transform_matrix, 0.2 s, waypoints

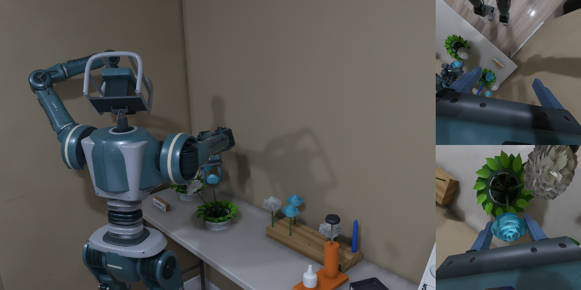R 528 -108 177, -26 -24 -94, -32 93 -15, 63. L 339 242 575, 0 0 -100, 0 100 0, 110. Base. Camera -1234 -926 1037, 86 38 -33, 39 -92 -5
right matrix: -0.912 -0.320 -0.256 0.528 -0.261 0.935 -0.240 -0.108 0.316 -0.153 -0.936 0.177; gripper: 0.063
left matrix: -1.000 -0.001 0.001 0.339 -0.001 1.000 0.000 0.242 -0.001 0.000 -1.000 0.575; gripper: 0.110
base: 0.000 0.000 0.000

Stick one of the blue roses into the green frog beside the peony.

right matrix: -0.913 -0.316 -0.258 0.527 -0.257 0.937 -0.238 -0.109 0.317 -0.151 -0.936 0.175; gripper: 0.080
left matrix: -1.000 -0.001 0.001 0.340 -0.001 1.000 0.000 0.242 -0.001 0.000 -1.000 0.574
